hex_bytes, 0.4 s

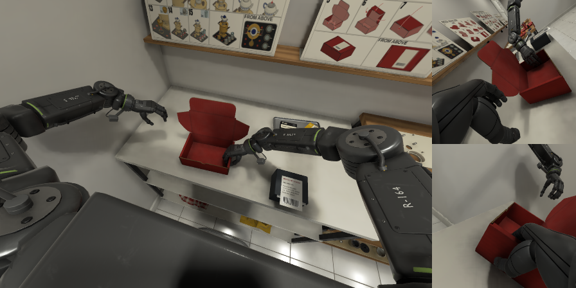R 61 614 318, -19 96 -18, -97 -16 19, 4, tips 15 32 103, 18 49 105, 3 49 105, -10 48 102, -23 49 92. L -250 483 454, 23 97 4, -95 24 -20, 48, tips 12 -9 104, 18 -70 105, 3 -70 105, -10 -71 102, -23 -72 92. Base. Head 18 55. Camera 1420, 0 82 57, 100 0 0

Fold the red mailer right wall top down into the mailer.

81B80D7FA800800800FE88037FF8067FC7FC7FF8008008008008008008008008008198147EC80080080065B8008008008008008008008008008008008008008008009057C4801800800
